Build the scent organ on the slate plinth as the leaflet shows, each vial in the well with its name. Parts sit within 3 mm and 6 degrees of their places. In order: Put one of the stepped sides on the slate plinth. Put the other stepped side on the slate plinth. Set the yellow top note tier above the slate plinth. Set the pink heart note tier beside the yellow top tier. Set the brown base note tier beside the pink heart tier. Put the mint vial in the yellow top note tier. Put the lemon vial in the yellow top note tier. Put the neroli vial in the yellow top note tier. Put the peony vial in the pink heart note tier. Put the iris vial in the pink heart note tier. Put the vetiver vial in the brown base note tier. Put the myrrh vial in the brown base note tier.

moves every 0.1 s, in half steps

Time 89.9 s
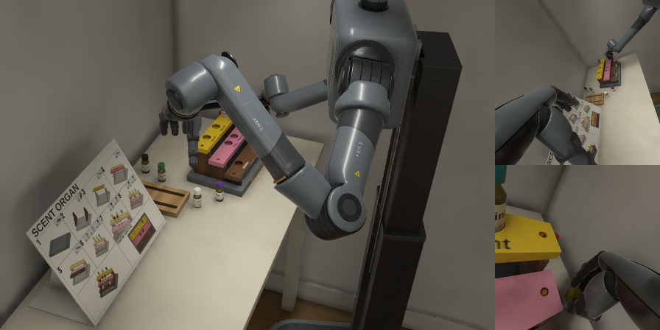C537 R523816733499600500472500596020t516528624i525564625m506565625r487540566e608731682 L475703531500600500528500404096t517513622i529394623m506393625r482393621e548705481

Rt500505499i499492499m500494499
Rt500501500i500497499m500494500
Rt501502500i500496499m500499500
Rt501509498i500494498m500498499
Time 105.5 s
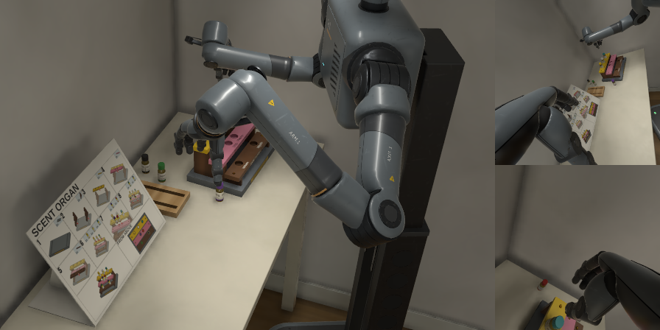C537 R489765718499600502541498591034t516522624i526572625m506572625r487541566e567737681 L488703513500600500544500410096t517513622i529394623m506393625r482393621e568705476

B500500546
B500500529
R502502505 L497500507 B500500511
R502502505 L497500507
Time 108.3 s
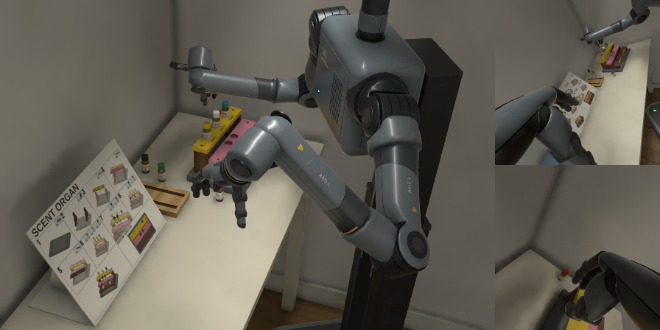C537 R481782715499600502539498592034t516522624i526572625m506572625r487541566e559754680 L497720504500600500552500415096t517513622i529394623m506393625r482393621e579722475

R532516600498540499500
R533528607497548501500e471490518
R531550602497552501500e464488518
R527568590500550500500 L500500500
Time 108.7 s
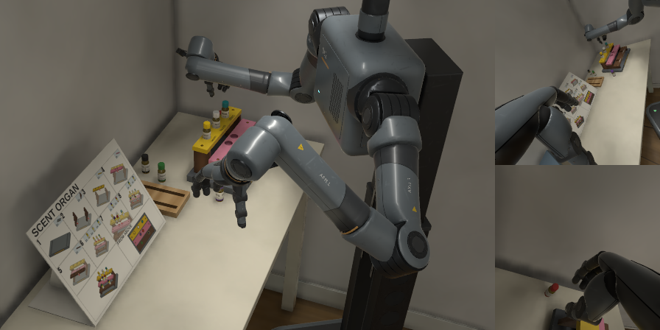C537 R488789738499600500568501574034t516522624i526572625m506572625r487541566e553752683 L497720504500600500552500415096t517513622i529394623m506393625r482393621e579722474

R519580562500542500500
R512580540500534500500
R507562518502522501500
R504540506502512501500
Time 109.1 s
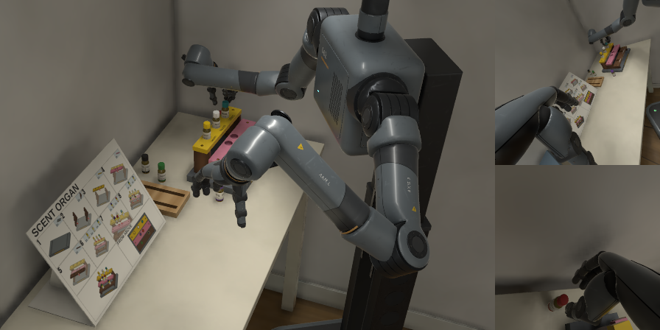C537 R491805747499600499584501554034t516522624i526572625m506572625r487541566e544750683 L497720504500600500552500415096t517513622i529394623m506393625r482393621e579722475

R500520500
hold
hold
hold
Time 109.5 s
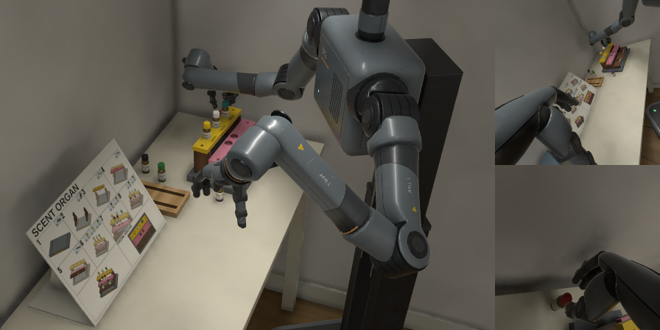C537 R491808747499600499585501552034t516522624i526572625m506572625r487541566e543749683 L497720504500600500552500415096t517513622i529394623m506393625r482393621e579722474

R500508500
R502518501500502500500
R502532501
R500540500
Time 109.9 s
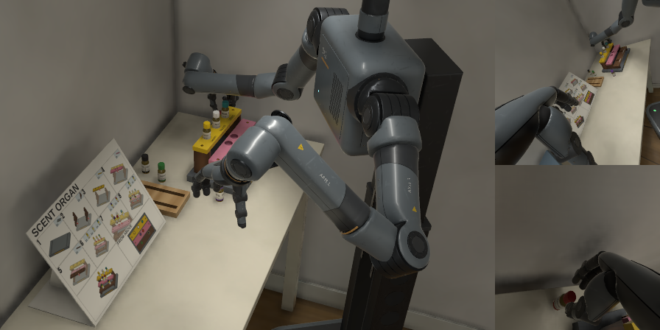C537 R491813748499600499586501551034t516522624i526572625m506572625r487541566e542749683 L497720504500600500552500415096t517513622i529394623m506393625r482393621e579722475

R498534499
R500522500
R500510500
hold
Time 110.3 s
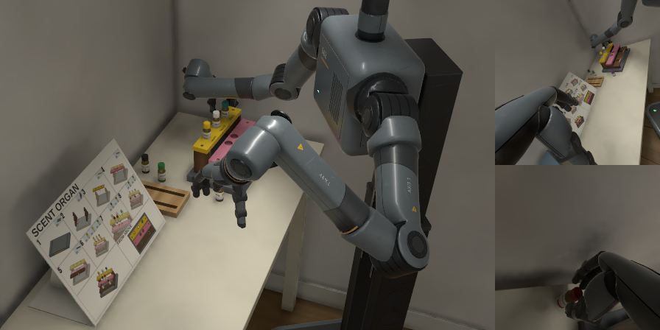C537 R491817748499600499586501551034t516522624i526572625m506572625r487541566e540749682 L497720504500600500552500415096t517513622i529394623m506393625r482393621e579722475

hold
hold
Rt500505500i499494500m500494500
hold
Rt500505500i499494500m500494500
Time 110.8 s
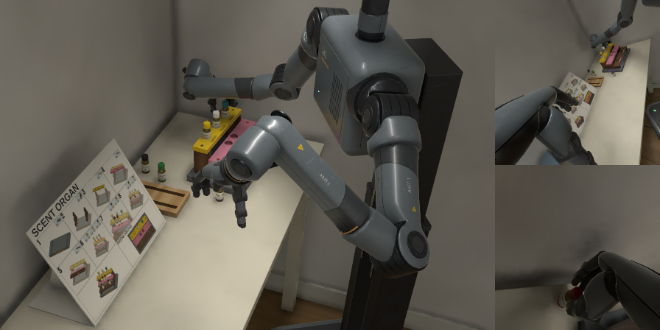C537 R491817747499600499586501551025t517526624i525567625m506567625r487541566e540749682 L497720504500600500552500415096t517513622i529394623m506393625r482393621e579722475

Rt500504500i499494500m500494500
Rt500504500i499494500m500494500
Rt500504500i499494500m500494500
Rt500504500i499494500m500494500
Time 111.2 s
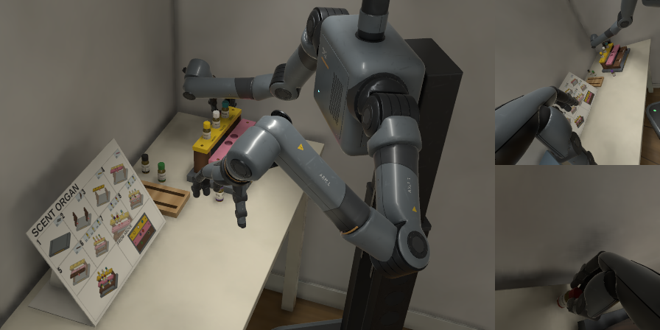C537 R491817747499600499586501551016t516529624i525561625m506561625r487541566e540749682 L497720504500600500552500415096t517513622i529394623m506393625r482393621e579722475

Rt500502499i500498499m500498499
Rt501509498i500496498m500497498r500500499
Rt502515495i500494497m500495496r500500497
R500494500t502517495i499493498m500493497
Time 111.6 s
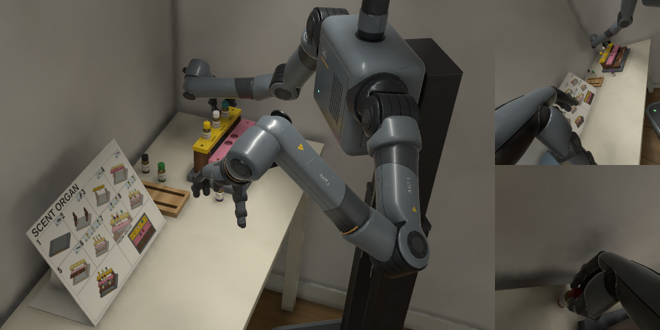C537 R491817747499600499586501551013t517531623i525560625m506560624r487541565e540749682 L497720504500600500552500415096t517513622i529394623m506393625r482393621e579722475

R500482500i499492497r500500497
R501462498500488500500i499491497m500492497r500500497
R501440498500470500500
R502424496500452500500r500500497e574506516
